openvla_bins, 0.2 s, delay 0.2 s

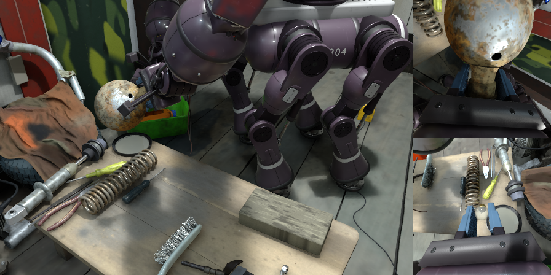R -195 -96 1053, -35 89 -28, -89 -23 39, 24. L -137 -111 874, -46 4 89, -37 -92 -15, 49. Camera 662, 0 -84 -55

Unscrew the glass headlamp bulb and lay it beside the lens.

144 151 141 145 141 127 50 150 142 127 107 122 115 107
